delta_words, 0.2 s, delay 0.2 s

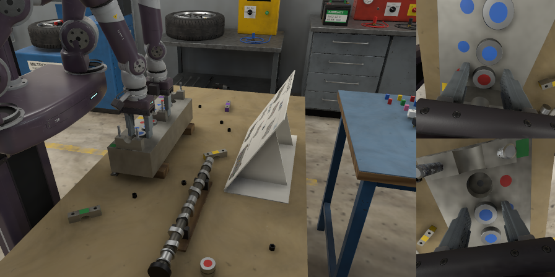R -216 494 916, 0 100 0, -97 0 25, 50. L -175 494 1076, 0 100 -1, 97 0 -24, 50. Base. Camera 627, 0 49 87, 100 0 0

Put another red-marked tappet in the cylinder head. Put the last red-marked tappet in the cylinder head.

R right 38 up 36 near 24 L left 18 up 31 away 20 ccw 1 B500500500
